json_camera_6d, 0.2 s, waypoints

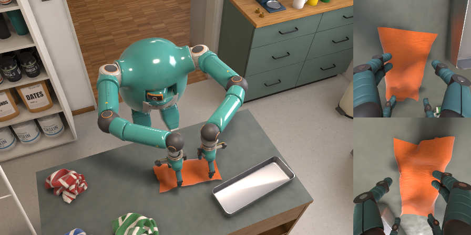R -4 245 1348, 1 65 76, -30 -73 62, 85, tips 0 -52 146, 12 50 147, -12 50 147. L 131 211 1373, 1 66 75, 29 72 -63, 84, tips 0 51 146, 12 -50 147, -12 -50 147. Base. Camera 2101, -1 -66 -76
{"right": {"position": [-0.004, 0.245, 1.348], "rotation": [-0.954, 0.232, -0.188, -0.298, -0.725, 0.620], "gripper": 0.085, "thumb": [0.000, -0.052, 0.146], "index": [0.012, 0.050, 0.147], "middle": [-0.012, 0.050, 0.147]}, "left": {"position": [0.131, 0.211, 1.373], "rotation": [0.956, -0.229, 0.185, 0.294, 0.718, -0.631], "gripper": 0.084, "thumb": [0.000, 0.051, 0.146], "index": [0.012, -0.050, 0.147], "middle": [-0.012, -0.050, 0.147]}, "base": [0.000, 0.000, 0.000]}

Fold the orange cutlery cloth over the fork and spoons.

{"right": {"position": [-0.008, 0.228, 1.362], "rotation": [-0.962, 0.212, -0.173, -0.274, -0.730, 0.626], "gripper": 0.085, "thumb": [0.000, -0.052, 0.146], "index": [0.012, 0.050, 0.147], "middle": [-0.012, 0.050, 0.147]}, "left": {"position": [0.123, 0.198, 1.384], "rotation": [0.960, -0.220, 0.172, 0.279, 0.725, -0.629], "gripper": 0.086, "thumb": [0.000, 0.052, 0.146], "index": [0.012, -0.050, 0.147], "middle": [-0.012, -0.050, 0.147]}, "base": [0.000, 0.000, 0.000]}
